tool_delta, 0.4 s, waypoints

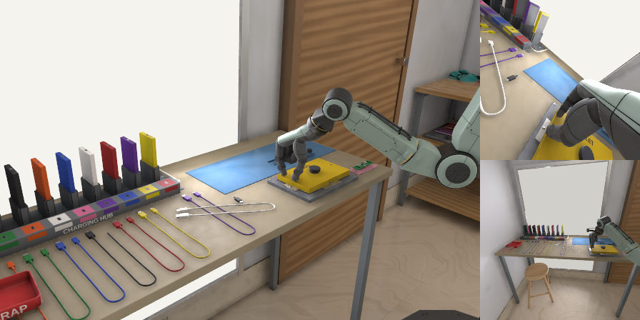R 157 534 1157, 0 100 -1, -73 0 68, 13, tips 28 33 149, 20 78 150, 8 52 89, -14 48 79. Base. Camera 1388, 1 39 92, 100 -1 0

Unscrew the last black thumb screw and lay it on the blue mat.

R484482501499500499498t488502500i500500500m500500500r500500500 B500500500
